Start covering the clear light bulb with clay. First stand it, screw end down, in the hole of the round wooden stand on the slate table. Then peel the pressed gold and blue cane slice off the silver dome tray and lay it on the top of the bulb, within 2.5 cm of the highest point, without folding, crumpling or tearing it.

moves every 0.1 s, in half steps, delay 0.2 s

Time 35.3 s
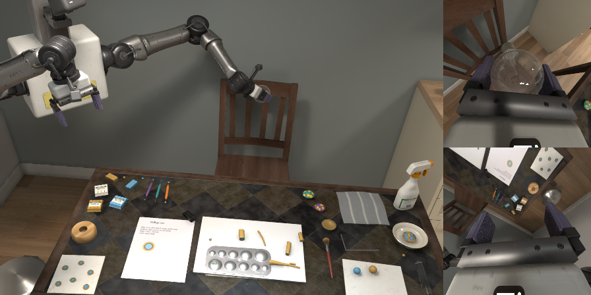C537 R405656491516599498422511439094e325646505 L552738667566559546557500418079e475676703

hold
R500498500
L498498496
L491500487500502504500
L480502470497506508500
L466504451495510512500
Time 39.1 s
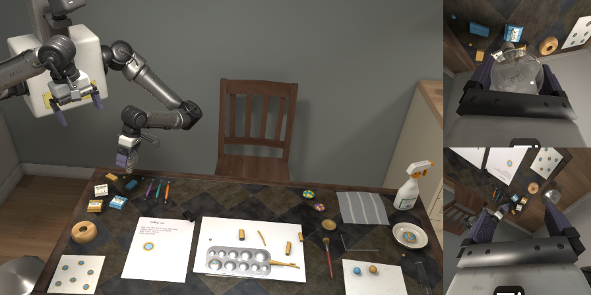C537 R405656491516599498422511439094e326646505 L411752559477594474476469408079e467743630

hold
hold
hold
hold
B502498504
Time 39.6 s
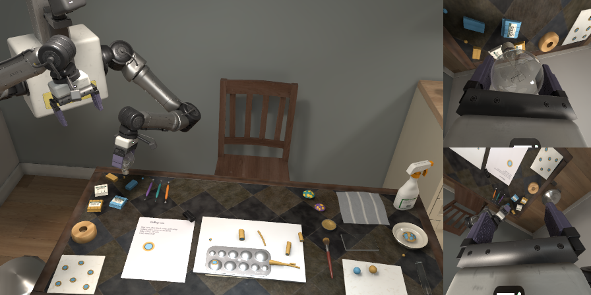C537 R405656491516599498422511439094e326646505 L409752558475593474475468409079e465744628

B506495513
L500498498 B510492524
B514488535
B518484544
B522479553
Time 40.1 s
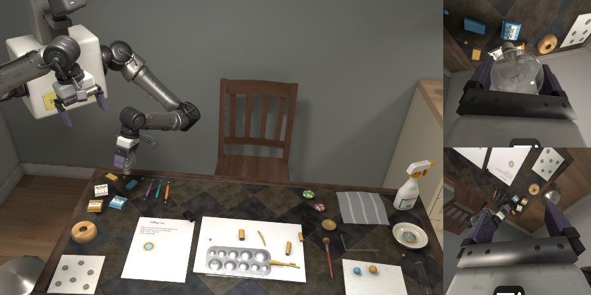C537 R410656491516599498424511436094e330646502 L411752558476593473479468408079e465744630

B524475561
B526471567
B527467572
B527464576
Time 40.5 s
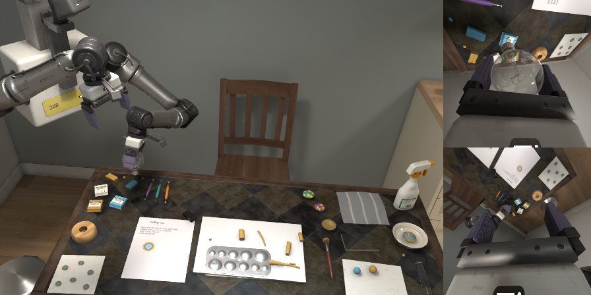C537 R428656491516599501435511425094e348646489 L420752557481593470493468406079e462744636

B526461579
B523458580
B521457580
B518458578
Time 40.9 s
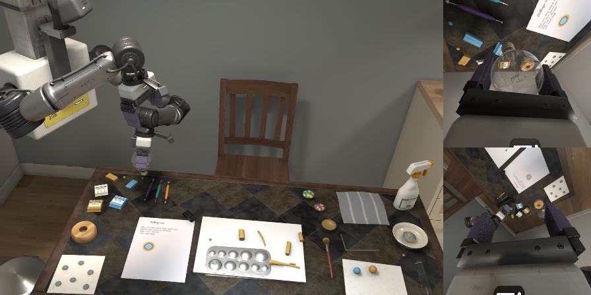C537 R452656494515599504453511412094e374646475 L429752557488593466515468406079e452744644

B514458576
B511460572
B509463566
B506467559
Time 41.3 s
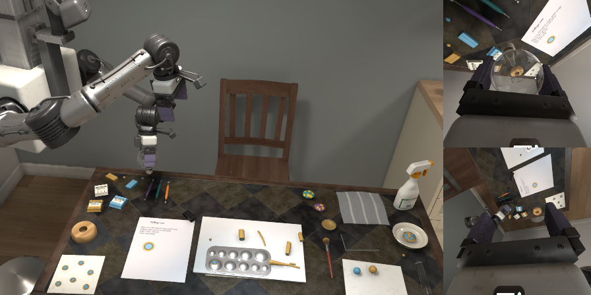C537 R470656503514599508475511404094e398646466 L433752559497593464536468413079e434744649

B503472551
B502477542
B501482532
B500488522
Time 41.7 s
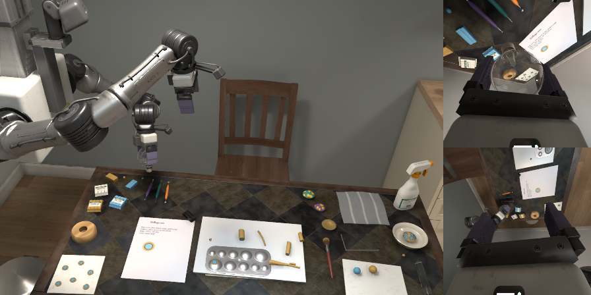C537 R479656514512599510493511401094e415646464 L432752561503593464551468421079e418744650

B500494512
hold
hold
hold
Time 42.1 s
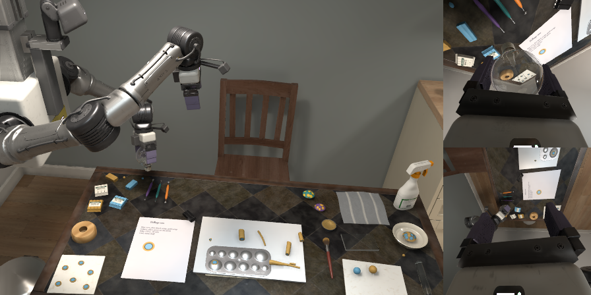C537 R481656519511599511500511401094e422646465 L431752563506593464557468424079e410744650

hold
L493502493
L483504485
L469508467
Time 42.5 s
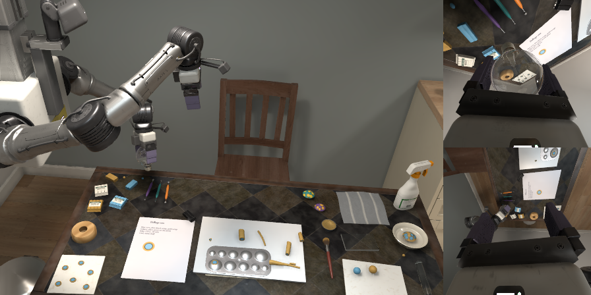C537 R481656519511599511500511401094e422646465 L431752563506593465557468424079e411744651

L454512452
L441516439
L432518430e509520437
L428520426e516510435
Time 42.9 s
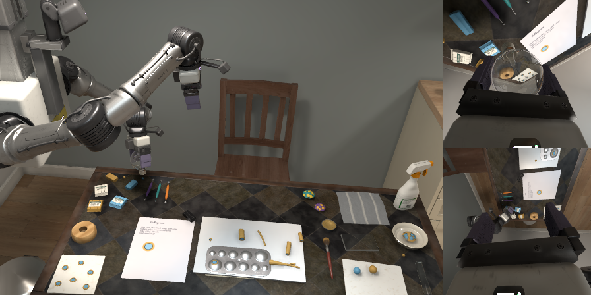C537 R481656519511599511500511401094e422646465 L425753556506593465557468424079e411747645

L428520426e506518428
L426520425e507516422
L426520425e511508423
L428520426500502500500e499512418
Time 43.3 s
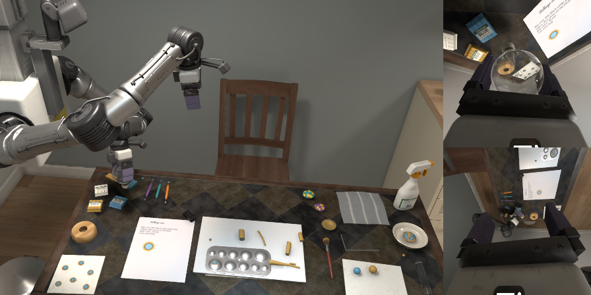C537 R482656519511599511500511401094e422646465 L410758541506593465557468424079e412752630

L428520426e483522414
L426520425
L428520428
L435520434
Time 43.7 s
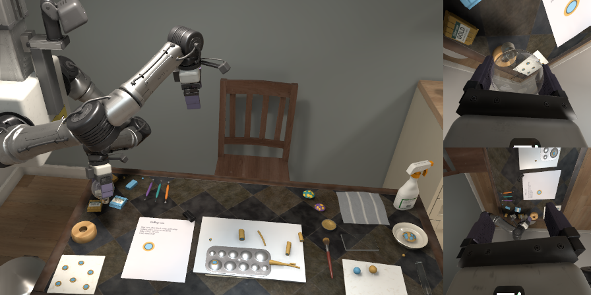C537 R482656519511599511500511401094e422646465 L394762525506593465556468424079e412755612

L444524445
L463534465
L480542480
L493536493
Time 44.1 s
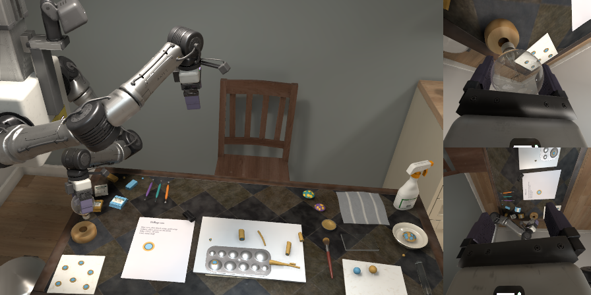C537 R481656519511599511500511401094e422646465 L380767510506593465556468424079e405759595

L498526500
L500514500
hold
L502500500
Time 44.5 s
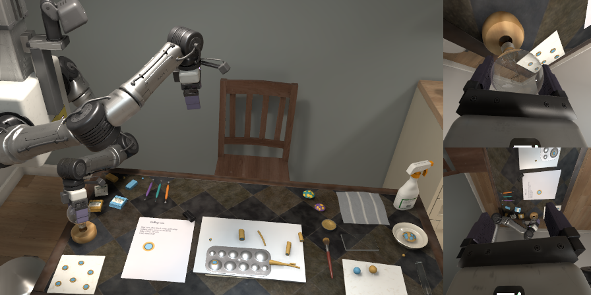C537 R481656519511599511500511401094e422646465 L377775508505593465556468424079e402761595

hold
hold
hold
L498504500
L498510500
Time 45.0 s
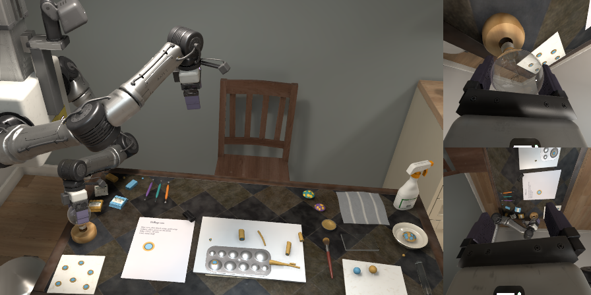C537 R481656519511599511500511401094e422646465 L377775508505593465556468424079e401761596

L498516500
L500518500
L500518500
L500518500
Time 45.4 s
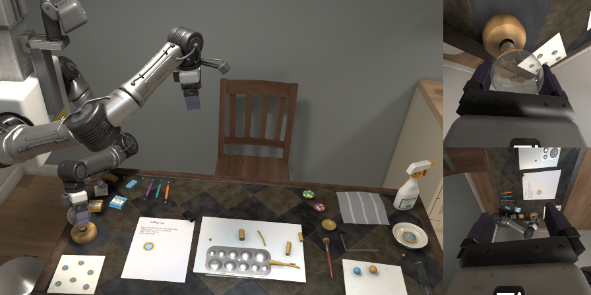C537 R481656519511599511500511401094e422646465 L377777508505593465556468424079e401762596

L500518500
L500514500
L500508500
L500502500e506498503
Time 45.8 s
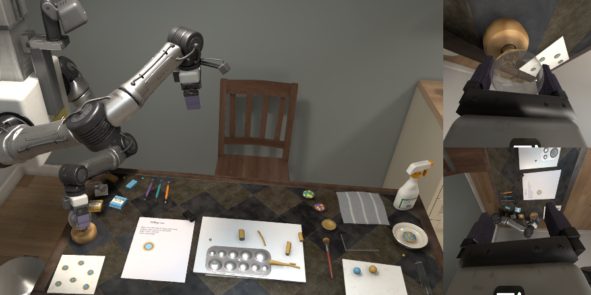C537 R481656519511599511500511401094e422646465 L377781508505593465556468424079e400763598

hold
hold
R500510496500500500460 L500502500500500500515
R503524492500500498460 L500500500
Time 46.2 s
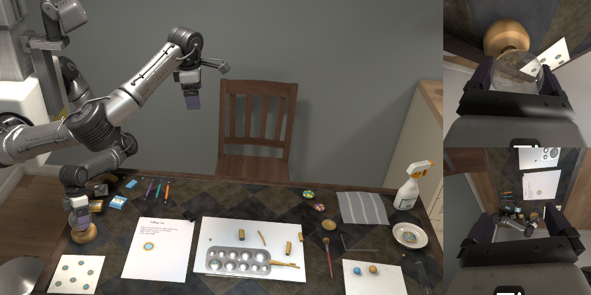C537 R482656519511599511500511401094e422646465 L377782508505593464556468424079e400763598

R505548484498502498460 L500490502
R506570476498502496500 L500476504
R509590469497502494460 L499452510
R511600463497504494460e494548449 L501432514
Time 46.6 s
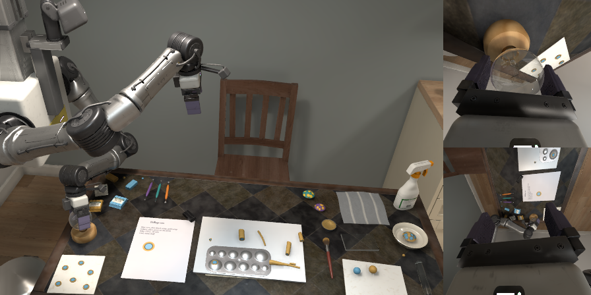C537 R482661517513599510500511401090e422649461 L377781508505593464556468424094e401763598

R511604463499504494460e492548451 L516422521498498496500
R511606463499504494463e492552455 L539426531495496490500
R511606465497504494500e491554459 L569452542493494483500
R511604465497502494500e489550463 L592482548492494479500
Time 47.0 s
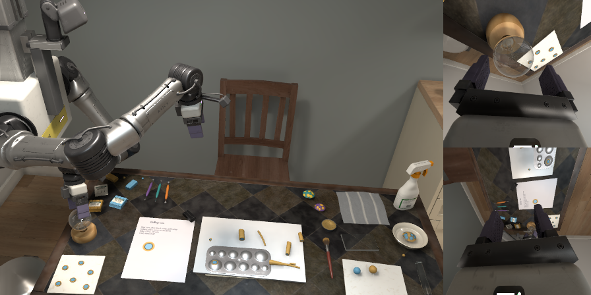C537 R484682510517598508498508400054e421660451 L378768511506593464556467424094e404760596

R511604465497502494500 L604496549492492477500
R509606463497504494500 L606496547492490475500e535470587
R509606463497504494500 L604494547490492475500e529466589
R511606463499504494500 L602496547490492475500e519470588
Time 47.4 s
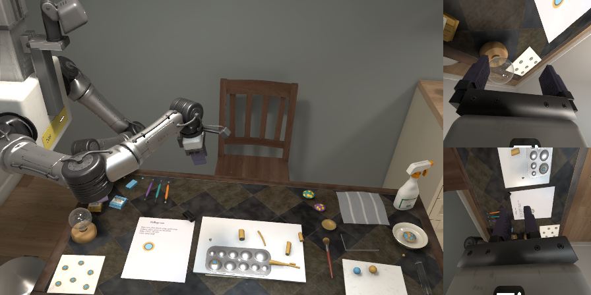C537 R487705502522597505496506400026e419671443 L396762521521589459554455429094e412755609

R511606465499504494500 L591498544492492479500e510476575
R509604463497502494500 L575496537494492481500e505478561
R509604463497502494500 L554496525495494488500
R511604463497504494500 L533498515497498492500
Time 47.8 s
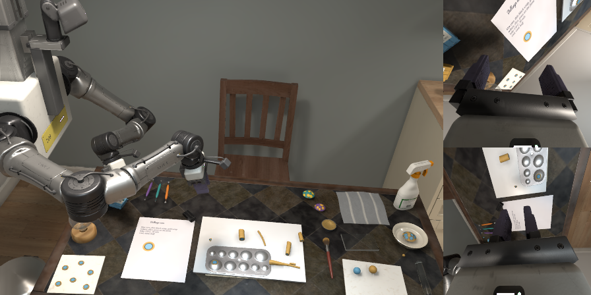C537 R489728494527596503493505400026e416682437 L418761530539581455549441436094e417748627

R511606463497504494500 L516500505
R509604463497504494500 L504500502
R509604463497504494500
R511602465497502492500e497544506
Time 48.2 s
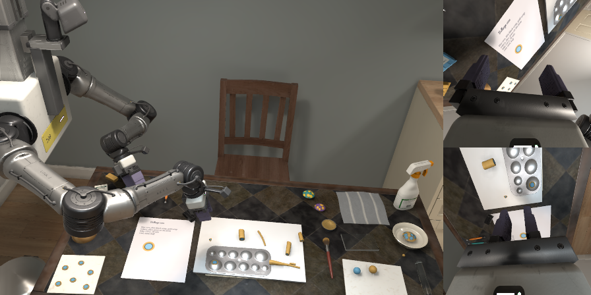C537 R491751486531595500491502400026e415693435 L426760534545576454546436439094e417746634

R509594469497502494500
R506578472499502494500
R506554480498502496500
R503534488
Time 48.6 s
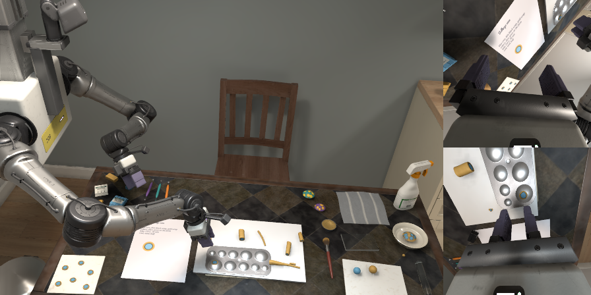C537 R493773479535594497489500401026e413703436 L426760534545577454547436439094e417746634

R503514494
hold
R500500500
hold
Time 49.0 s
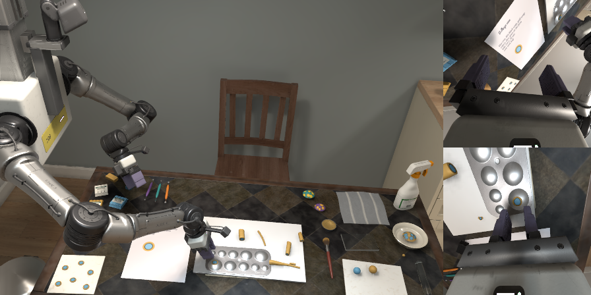C537 R494781476537593496488500401026e413708437 L426760534545577454547436439094e417746634

hold
hold
R502502500500500502500
R504506500499500508500
R508514499499502516500
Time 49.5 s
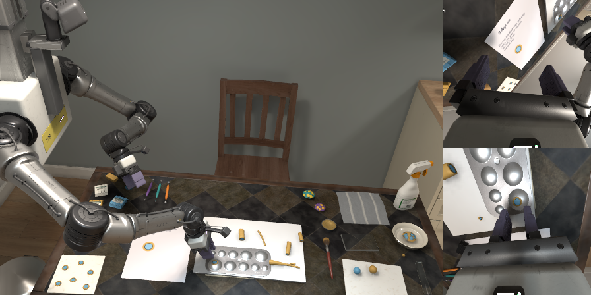C537 R494781476537593495488500401026e413708437 L426760534545577454547436439094e417746634

R510520499496502522500
R512526499496502528500
R514528501495502532500
R512524501498500528500
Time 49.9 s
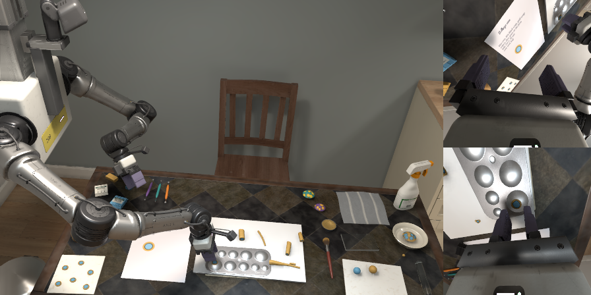C537 R496785475524597493487496401026e416709443 L426760534545577454547436439094e417746634

R508518501498500522500
R504516496499500512500
R502518498
R502518498498500502500
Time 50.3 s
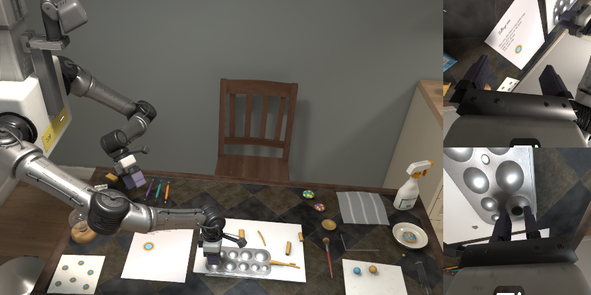C537 R498790475505600492488492401026e423713456 L426760534545577454547436439094e417746634

R502516498
R502510500
hold
hold
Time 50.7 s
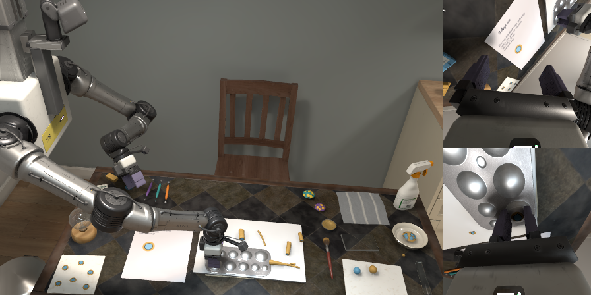C537 R499793475504600491488492401026e424715460 L426760534545577454547436439094e417746634

hold
R498500500
R498498500500500500497
R500498500500500500496
hold
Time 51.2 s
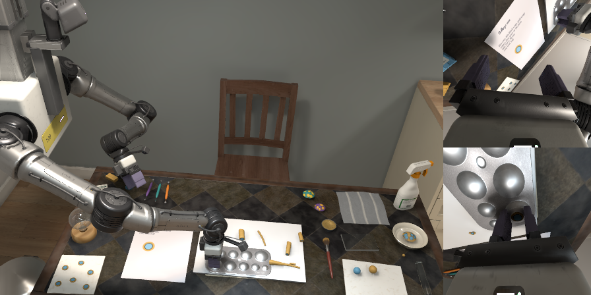C537 R499793475504599491488491401026e424715460 L426760534545577454547436439094e417746634

hold
hold
R500500500500500500497
hold
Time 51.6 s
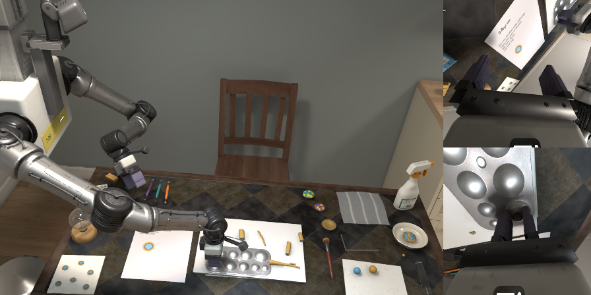C537 R499793475504599491488491401022e424715460 L426760534545577454547436439094e417746634

hold
R500500500502500498500
R500500500506500499500
R500498500510500499497
R500498500508500499496
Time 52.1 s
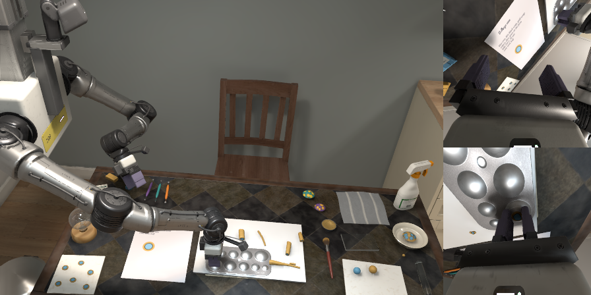C537 R499793475505600491488492401019e424715460 L426760534545577454547436439094e417746634

hold
hold
hold
hold
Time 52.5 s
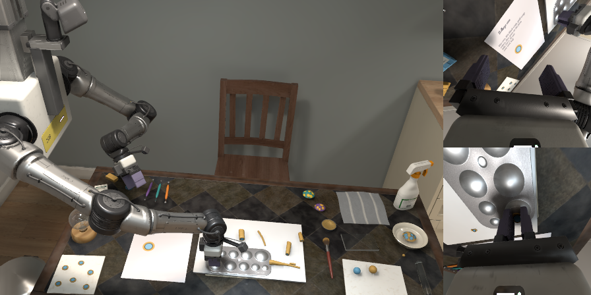C537 R499793475505600497488497401015e423716458 L426760534545577454547436439094e417746634

R500498500
hold
R500496500
R500494500
R500492500
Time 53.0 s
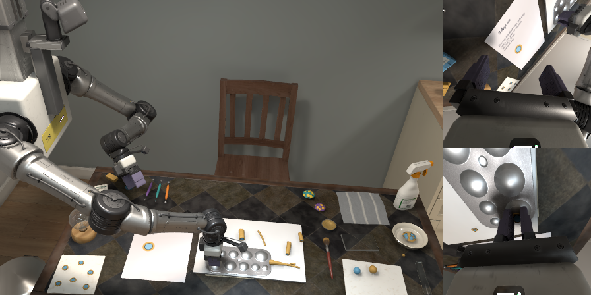C537 R499792475505600496488497401015e423715458 L426760534545577454547436439094e417746634

R500492500
R500490502
R500486502
R502482500499500494500
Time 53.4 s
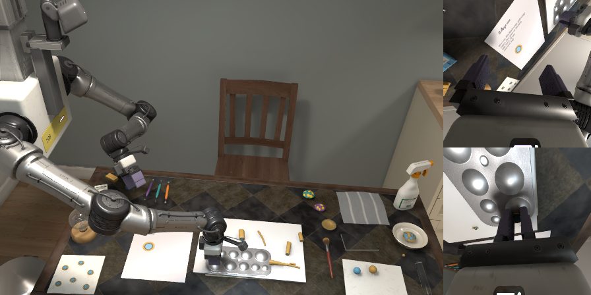C537 R499791475505600496488497401015e423715457 L426760534545577454547436439094e417746634

R502482500499500490500
R500490500499500492500
hold
R500500502
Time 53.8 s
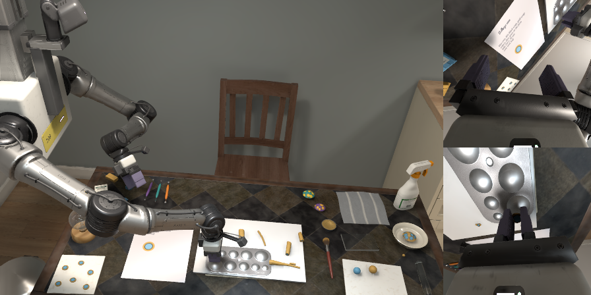C537 R499787475510599496488497401015e422712454 L426760534545577454547436439094e417746634

hold
hold
R500494500e500492500 L500494500e500494500
R500482500e500480500 L500482500e500482500
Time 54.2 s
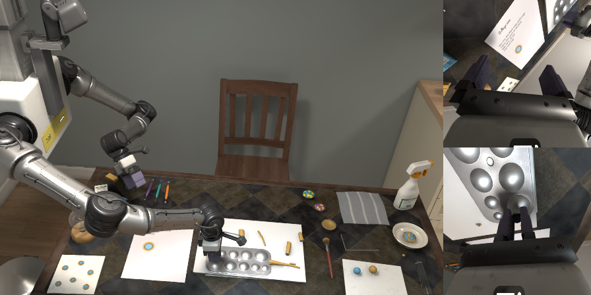C537 R499787475511599495488497401015e422712453 L426760534545577454547436439094e417746634

R502468500e500468500 L500468500e500468500
R502458500e500460498 L500458500e500460500
R500448500e498454496 L500450500e502456498
R500450500e498454496 L500450500e502456498
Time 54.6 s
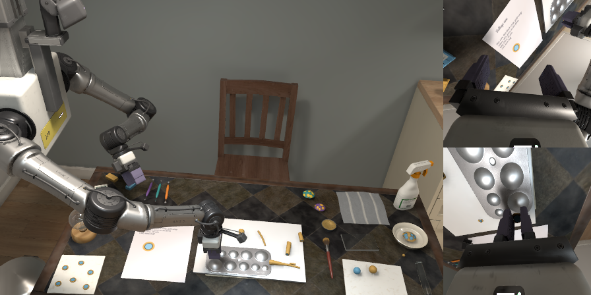C537 R499782475511599495488497401015e422708453 L426755534545577454547436439094e417742634

R500456498e500456498 L502456498e502458498
R500460500e500460500 L502460500e500460500
R500458500e500458500 L500458500e500458500
R500458500e500458500 L500458500e500458500
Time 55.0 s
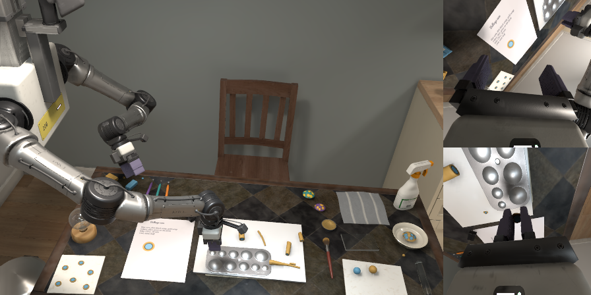C537 R499772475511599495488497401015e422699452 L426745534545577454547436439094e418733633

R500462500e500460500 L500462500e498460502
R500460500e500460500 L500460500e500460500
R500462500e500460500 L500462502e500460502
R500460500e500460498 L500460500e500460500
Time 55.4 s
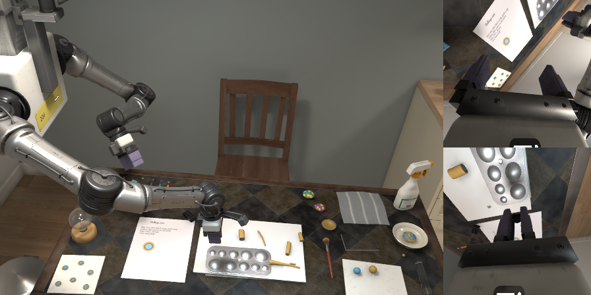C537 R499763476511599495488497401015e422690452 L426736534545577454547436439094e417724633

R500462500e500462500 L500462500e498462500
R500460500e500460500 L500460500e498460500
R500460500e500458500 L500460500e500458500
R500462500e500460500 L500462500e500460502
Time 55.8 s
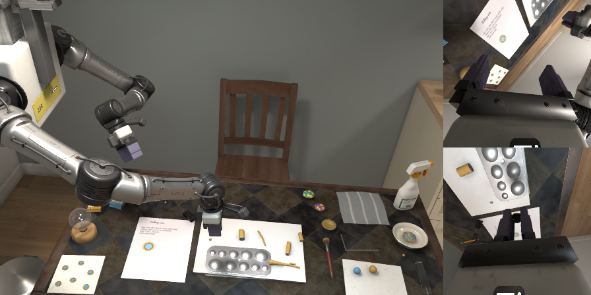C537 R499754475511599495488497401015e422681452 L426727534545577454547436439094e417715633

R500472500e500468504 L500472500e496464504
R500486500e500482504 L500486500e496478504
Re500494502
hold
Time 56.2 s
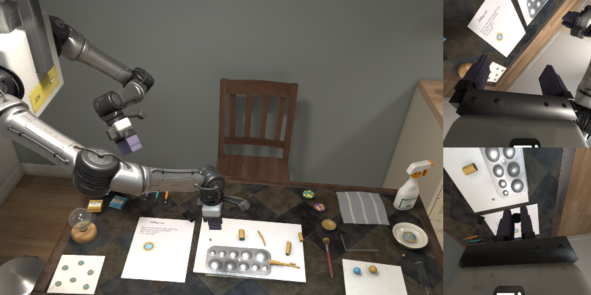C537 R499747475511599495488497401015e422673453 L426720534545577454547436439094e417707633

hold
hold
R498500500
R490500503500500496500
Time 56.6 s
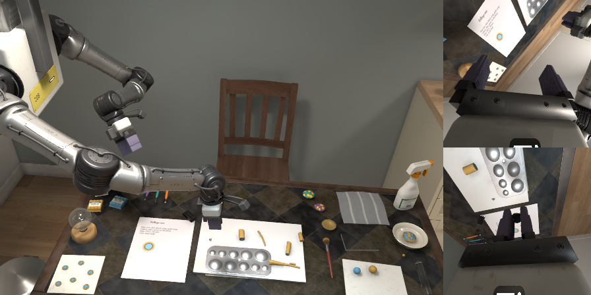C537 R499747475511599495488497401015e422672453 L426720534545577454547436439094e417706634

R479500506501500492500
R459498511501500486500
R438498517500498478500
R418500521500498472500
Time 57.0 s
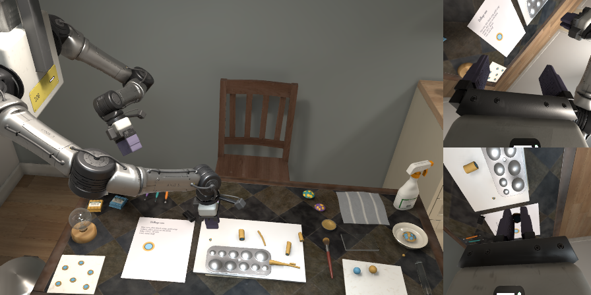C537 R496747476515599496488497401015e420672449 L426720534545577454547436439094e417706634

R405500526501500470500
R399500532503500468500
R401500532503498466500
R403502532501498466500
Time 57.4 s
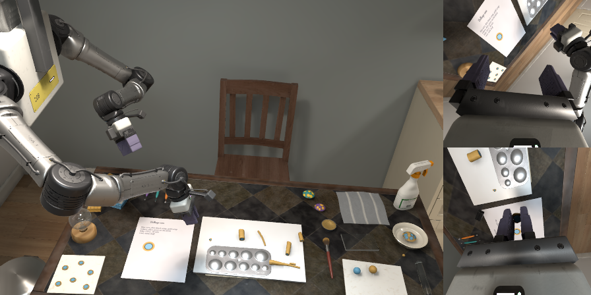C537 R478747481535593495488500401015e409671433 L426720534545577454547436439094e417706634

R401502532501498468500
R399506530504500480500
R397510527503500494500
R397514529501498510500
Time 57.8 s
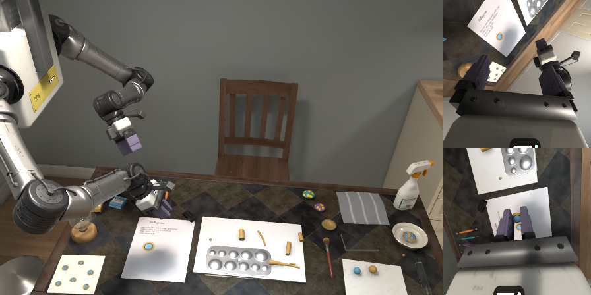C537 R456747488556583497490504401015e396676424 L426720534545577454547436439094e417706634

R395516531502498520500e486510497
R395518529504500522500e490512501
R393522527504500524500
R391524529502500524500
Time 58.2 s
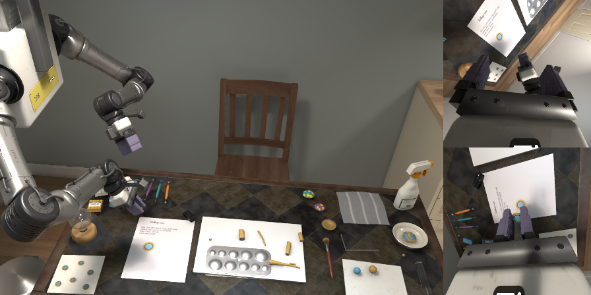C537 R433750494550587500490505401015e389680421 L426720534545577454547436439094e417706634

R393522529502498524500
R395522529502498524500 L500500500
R395522529502500522500
R391522529504500522500
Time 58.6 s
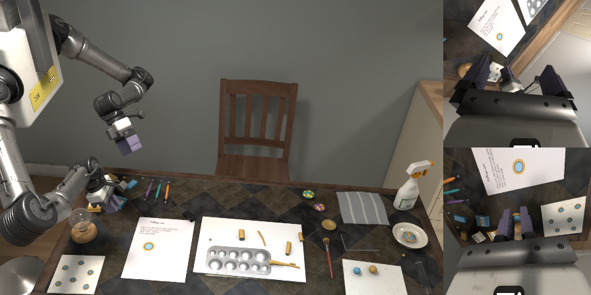C537 R410755500534594502489505401015e387685422 L426720534545577454547436439094e417706634

R393520527504500524500
R408518524502500522500
R422514521503498516500
R444510515501498512500
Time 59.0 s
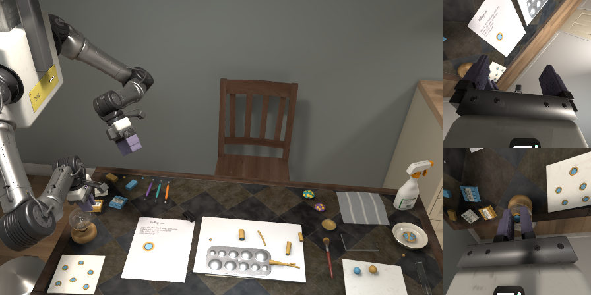C537 R387759506517598504488506401015e383693425 L426720534545577454547436439094e417706634

R465506509501500508500e501512510
R488504505
hold
R500500500
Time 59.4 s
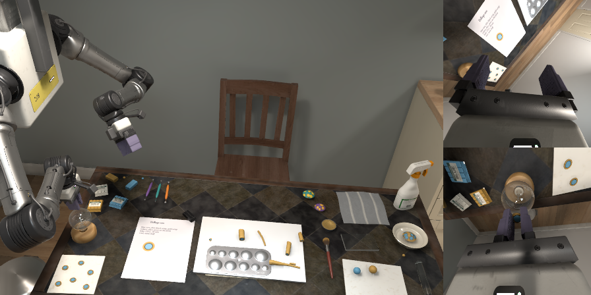C537 R377761509510599505488506401015e381698427 L426720534545577454547436439094e417706634

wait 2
R500504500498500504500
R502510500497500506500
R504518500495500510500
R504522500493500513500
